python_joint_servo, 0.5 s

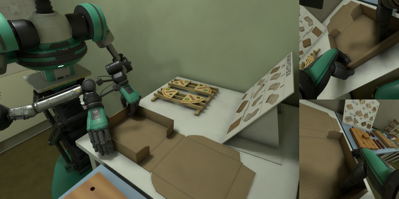R joints 44 28 -68 112 1 -100 102, 470 -62 820, 18 9 -98, 81 -58 10, 96, tips 15 -11 122, 21 106 124, 4 106 125, -13 107 121, -28 104 102. L joints 11 28 -34 129 6 -93 45, 390 113 820, -11 -1 -99, -99 -5 11, 5, tips 15 -29 125, 20 -53 122, 6 -46 58, -10 -43 56, -22 -42 51. Torso joints 259. Base. Camera 968 -349 1317, -60 62 -50, 74 68 -4
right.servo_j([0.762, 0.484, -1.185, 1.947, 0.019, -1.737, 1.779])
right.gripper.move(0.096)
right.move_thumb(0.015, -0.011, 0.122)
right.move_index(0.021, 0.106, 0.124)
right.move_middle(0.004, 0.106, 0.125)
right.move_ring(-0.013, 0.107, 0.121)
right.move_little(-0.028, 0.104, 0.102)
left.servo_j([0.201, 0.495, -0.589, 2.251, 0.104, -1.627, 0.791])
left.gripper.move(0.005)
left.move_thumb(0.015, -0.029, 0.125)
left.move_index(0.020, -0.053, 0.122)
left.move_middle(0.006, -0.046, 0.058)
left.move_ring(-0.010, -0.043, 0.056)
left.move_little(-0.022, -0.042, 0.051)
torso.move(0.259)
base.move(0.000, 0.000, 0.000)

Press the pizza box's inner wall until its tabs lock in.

right.servo_j([0.758, 0.483, -1.201, 1.936, -0.003, -1.732, 1.788])
right.move_thumb(0.015, -0.007, 0.123)
right.move_ring(-0.013, 0.106, 0.121)
left.servo_j([0.204, 0.493, -0.586, 2.276, 0.103, -1.653, 0.792])
left.gripper.move(0.019)
left.move_thumb(0.015, -0.024, 0.124)
left.move_index(0.015, -0.070, 0.125)
left.move_middle(0.007, -0.044, 0.069)
left.move_ring(-0.010, -0.040, 0.063)
left.move_little(-0.021, -0.039, 0.056)
